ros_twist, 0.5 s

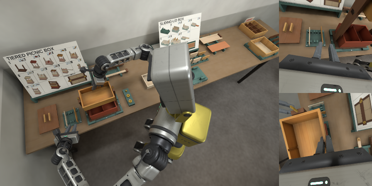R 532 11 229, 30 34 -89, 76 -65 0, 7. L 538 260 127, 47 -67 -57, -82 -57 0, 22. Base. Camera 122 300 958, 16 -46 -87, -90 -43 6

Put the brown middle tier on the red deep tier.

right_twist: {linear: {x: 0.001, y: 0.000, z: -0.163}, angular: {x: 0.00, y: 0.00, z: 0.00}}
right_gripper: {position: 0.000}
left_twist: {linear: {x: 0.000, y: 0.000, z: 0.000}, angular: {x: 0.00, y: 0.00, z: 0.00}}
left_gripper: {position: 0.023}
cmd_vel: {linear: {x: 0.000, y: 0.000}, angular: {z: 0.000}}
